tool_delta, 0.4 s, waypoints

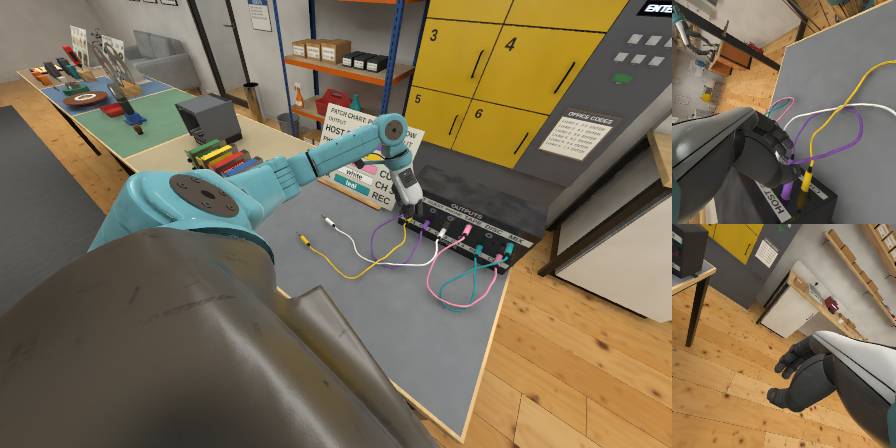R 548 326 -183, 0 100 0, 81 0 58, 24, tips 15 27 124, 23 66 125, 7 67 125. L 192 440 451, 20 94 28, -46 -15 87, 24, tips 15 -27 124, 23 -67 125, 7 -66 125. Base. Head 55 48. Camera 1449, 0 75 67, 100 0 0

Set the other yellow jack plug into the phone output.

R500499499500500500501t500500500i500500500m500500500 L573519483492513459499t500500500i500500500m500500500 B500500500 E499500
